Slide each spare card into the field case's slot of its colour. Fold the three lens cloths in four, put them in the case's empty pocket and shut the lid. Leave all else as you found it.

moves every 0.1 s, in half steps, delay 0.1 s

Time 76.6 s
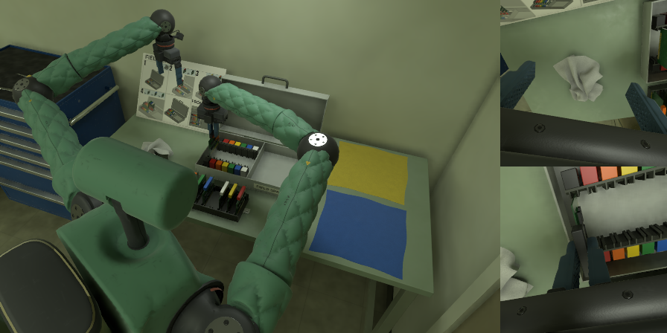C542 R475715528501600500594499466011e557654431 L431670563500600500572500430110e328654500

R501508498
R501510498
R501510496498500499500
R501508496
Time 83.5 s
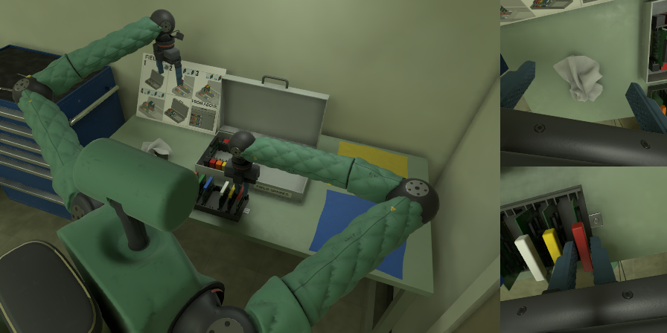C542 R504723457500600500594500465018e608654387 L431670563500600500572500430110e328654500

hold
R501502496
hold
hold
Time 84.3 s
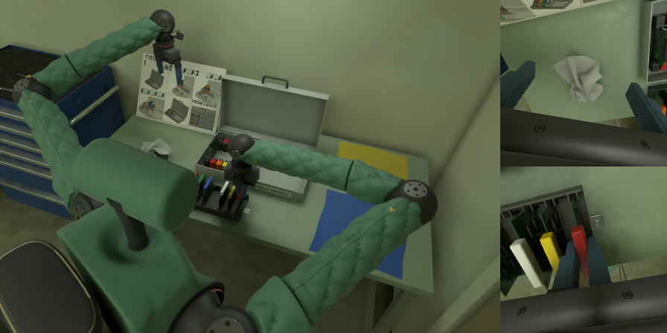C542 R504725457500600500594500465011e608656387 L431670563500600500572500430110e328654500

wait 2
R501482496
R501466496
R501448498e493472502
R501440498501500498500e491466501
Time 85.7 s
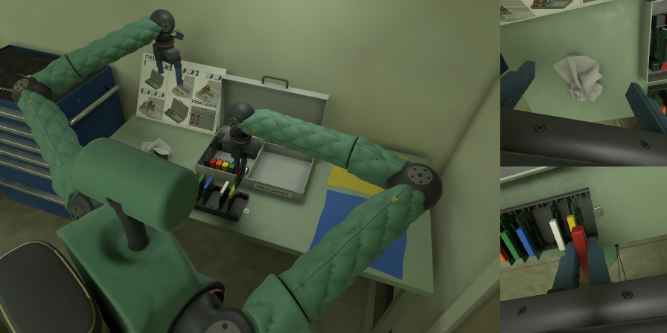C542 R502698463500600500594500466011e603641388 L431670563500600500572500430110e328654500

R476496568
R476496568e455506554
R476496566e453506553
R476496566e454508551
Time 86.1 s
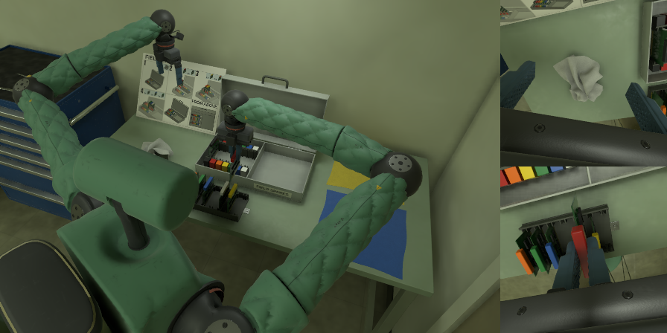C542 R497698477500600500594500466011e596641398 L431670563500600500572500430110e328654500

R477498564e454514551
R478498568e449512552
R478498567e448512551
R476496566e448514549
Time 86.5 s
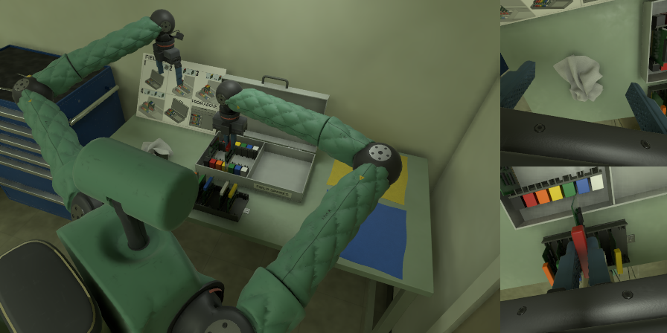C542 R492698492500600500594500466011e587642407 L431670563500600500572500430110e328654500

R476496566e443514552
R477496564e445512546
R477496564 L499496496
R476496566
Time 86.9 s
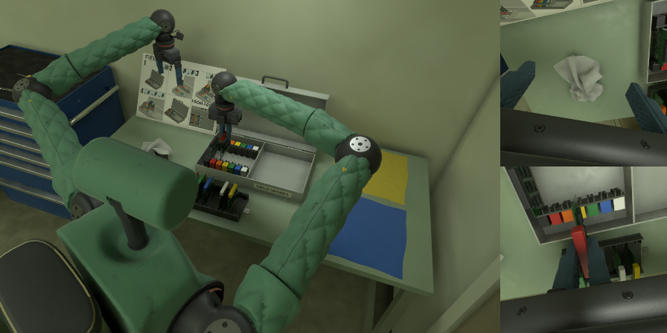C542 R488698506500600500594500466011e577643415 L431670563500600500572500430110e328654500

R476498568
R477502564
R480520555
R486538540
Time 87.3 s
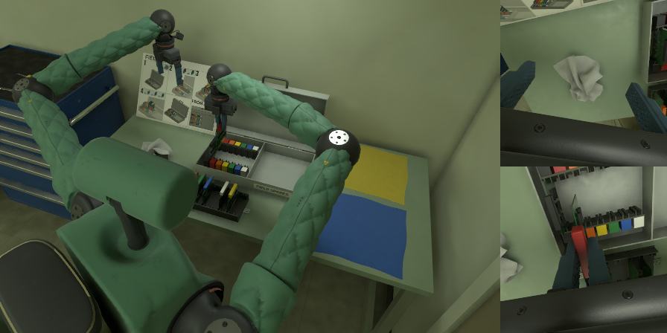C542 R483698520500600500594500466011e566645424 L431670563500600500572500430110e328654500

R493550521
R498550506
R499540497
R499530496
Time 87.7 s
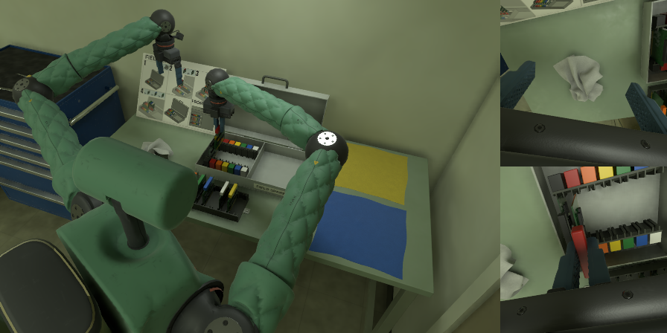C542 R481708526500600500594500466011e562650427 L431670563500600500572500430110e328654500

R499514496
hold
hold
hold
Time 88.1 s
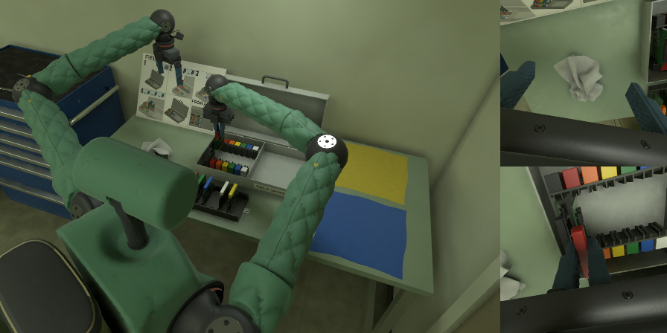C542 R481712526500600500594500466011e562653428 L431670563500600500572500430110e328654500

R501498496
R501502498
R501506498
R499508497
R499508496
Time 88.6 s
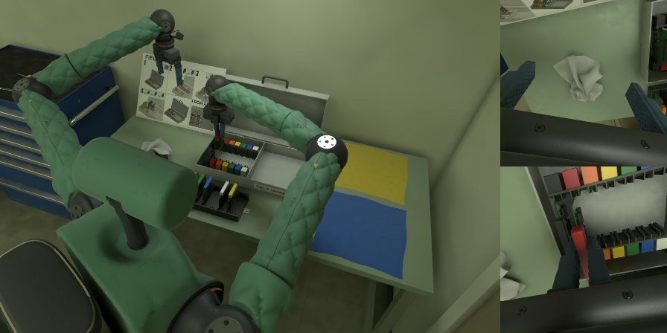C542 R481713526500600500594500466011e562653428 L431670563500600500572500430110e328654500

R499508496
R501508496
R499508497
R499508497
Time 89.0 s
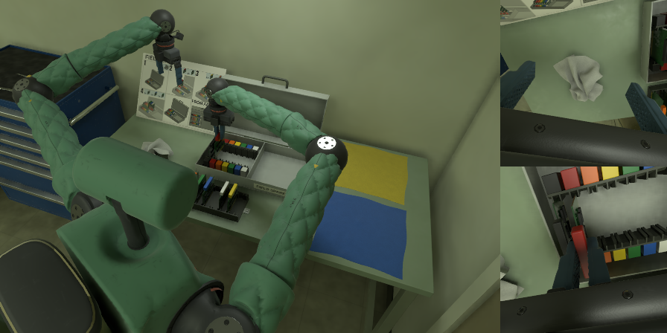C542 R481715526500600500594500466011e562654428 L431670563500600500572500430110e328654500

R499508497
R501508496
R501508496
R501508496
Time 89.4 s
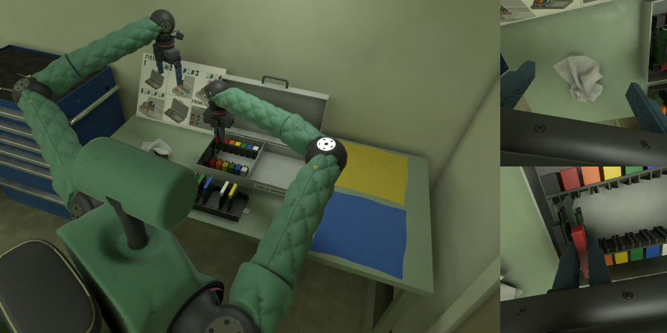C542 R481718526500600500594500466011e562656428 L431670563500600500572500430110e328654500

R501506496
R499508497
R501508498
R501508496
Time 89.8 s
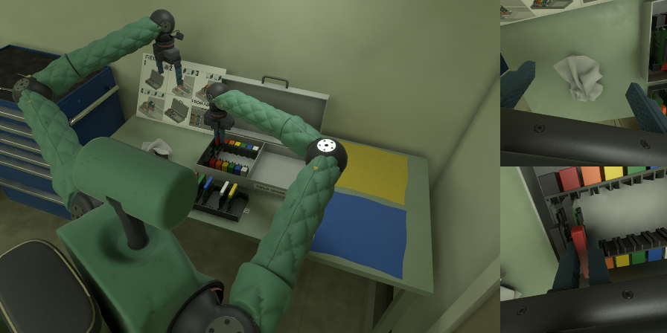C542 R481720526500600500594500466011e563657428 L431670563500600500572500430110e328654500

R501508496
R499508496
R501508496
R501508496
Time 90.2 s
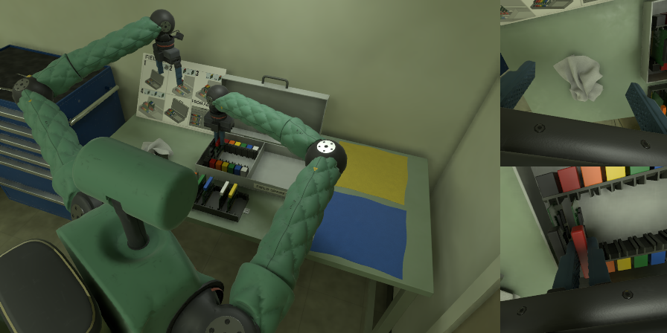C542 R481723526500600500594500466011e563658429 L431670563500600500572500430110e328654500

R501510496
R499510497
R499508497
R499506496
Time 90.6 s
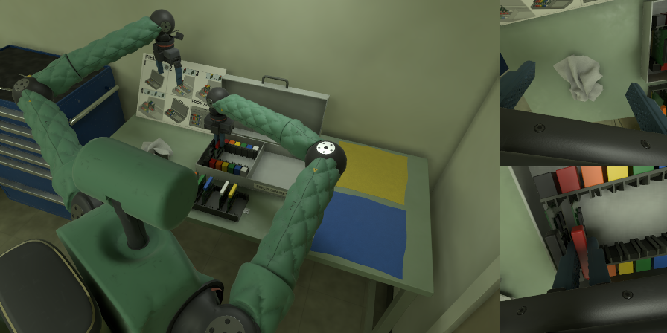C542 R481725526500600500594500466011e563660429 L431670563500600500572500430110e328654500

R501510496
R499496496
hold
hold
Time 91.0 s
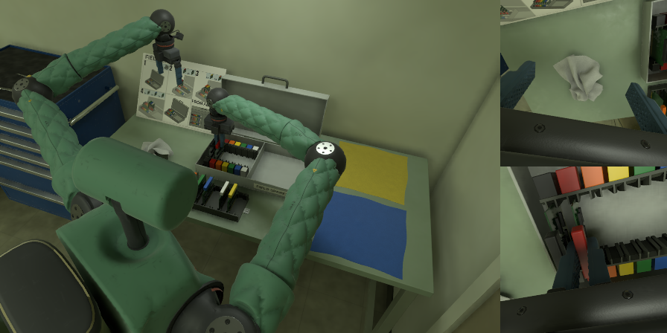C542 R481725526500600500594500466011e563660429 L431670563500600500572500430110e328654500

hold
hold
hold
R501496496500500500510
R501498496499498502507
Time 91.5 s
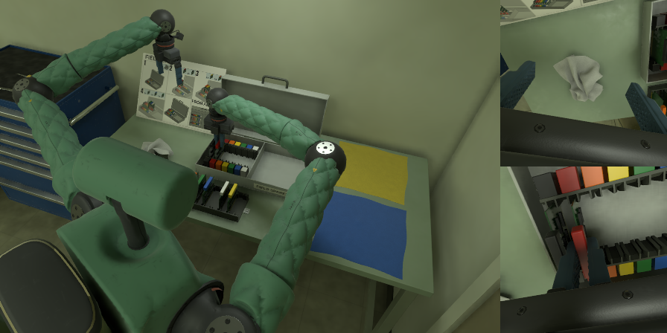C542 R481725526500600500594500466011e563660429 L431670563500600500572500430110e328654500

hold
R501496496500500500500
hold
R499496497
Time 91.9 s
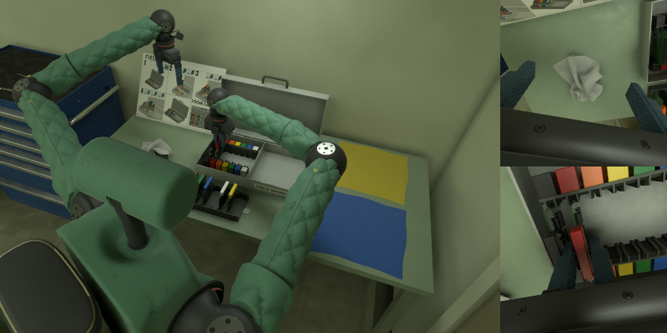C542 R481725526500600500594500466018e563660429 L431670563500600500572500430110e328654500

hold
hold
hold
R499480496
R499464496
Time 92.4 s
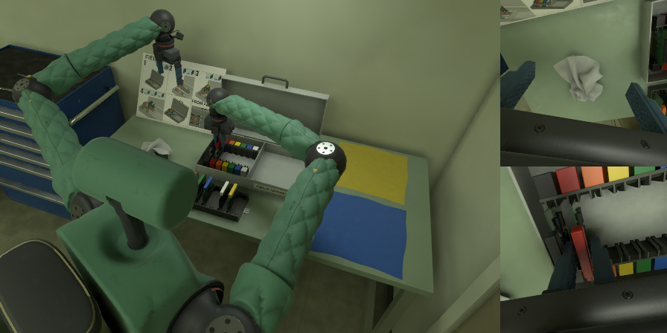C542 R481725526500600500594500466018e563660429 L431670563500600500572500430110e328654500

R499446496
R497440490
R491442473
R482454451
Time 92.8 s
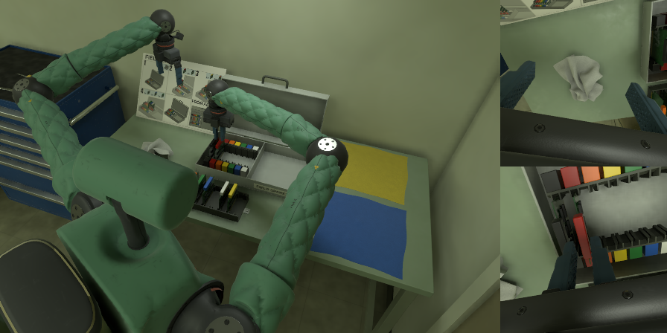C542 R481715525500600500594500466018e563655428 L431670563500600500572500430110e328654500

R474476436
R473488429498502499500
R469496425
R469496427
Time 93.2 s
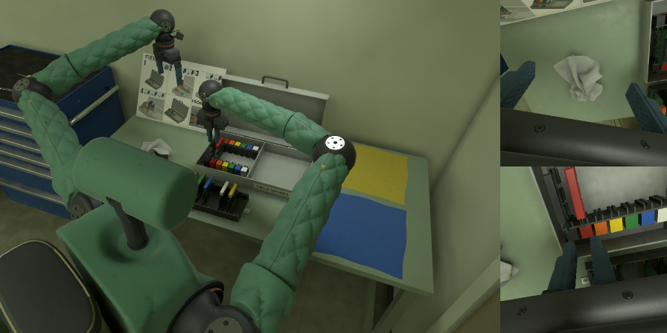C542 R475711512500600500594500465018e566651425 L431670563500600500572500430110e328654500

R471498428
R471498426
R472498424e506496496
R469496425e503494497
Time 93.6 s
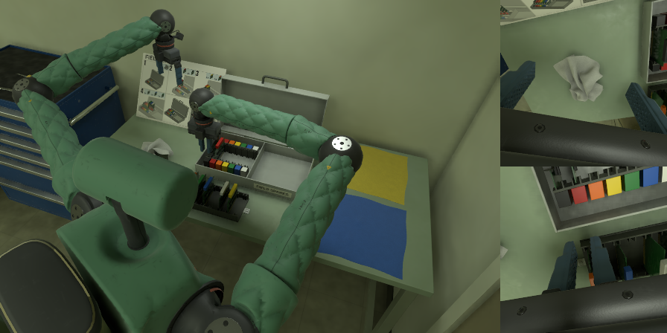C542 R469711498500600500594500465018e570649422 L431670563500600500572500430110e328654500

R471496428e501496498
R471498426
R471500426
R471502428
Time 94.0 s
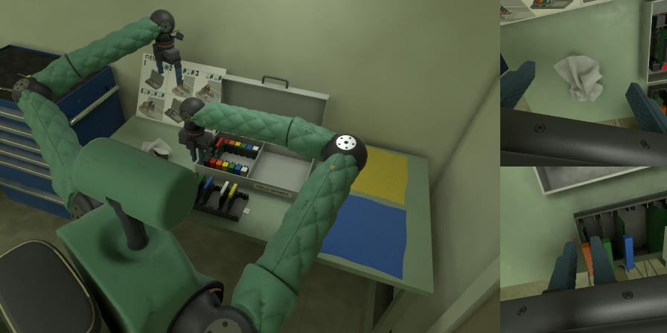C542 R463711483500600500594500465018e572646420 L431670563500600500572500430110e328654500

R476518443
R484532460
R492536480
R498528493
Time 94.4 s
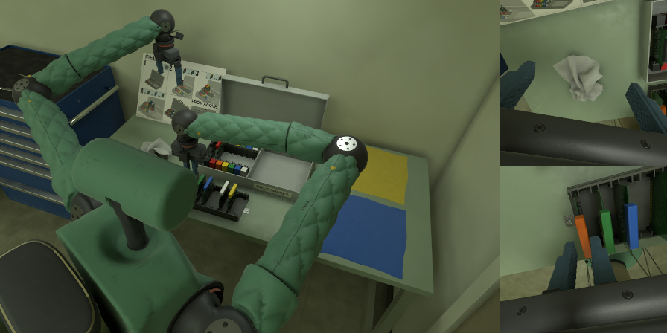C542 R459716473500600500594500465018e572647420 L431670563500600500572500430110e328654500

R501516498
hold
hold
hold
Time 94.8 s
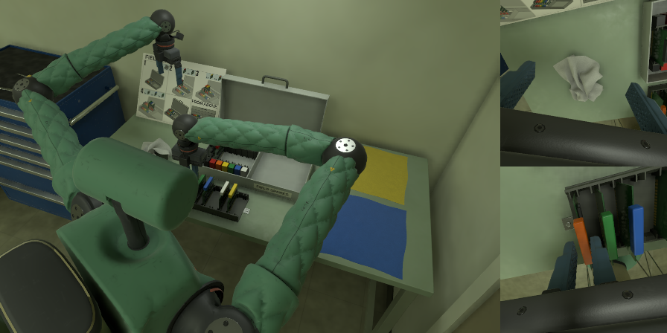C542 R459719473500600499594500465018e572650421 L431670563500600500572500430110e328654500

R499504497
R499512497502498501500
R501518496
R501518496
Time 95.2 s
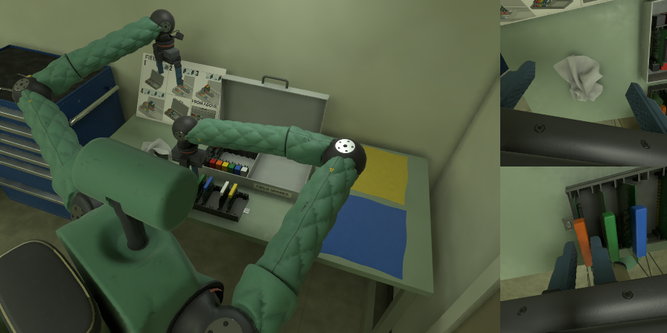C542 R458721473500600500594500466018e572650421 L431670563500600500572500430110e328654500

R501518496
R499516497
hold
hold
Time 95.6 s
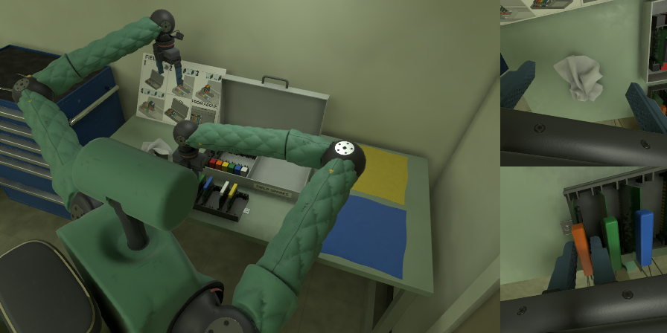C542 R459725473500600500594500466018e573653421 L431670563500600500572500430110e328654500

R501498496
R501498496
hold
hold
R499496497500500500482
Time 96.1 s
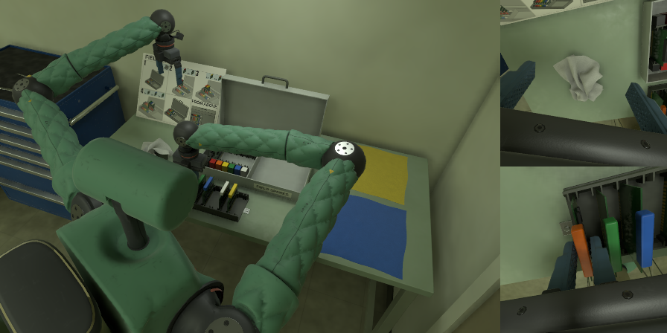C542 R459725473500600500594500466018e573653421 L431670563500600500572500430110e328654500

hold
hold
hold
hold
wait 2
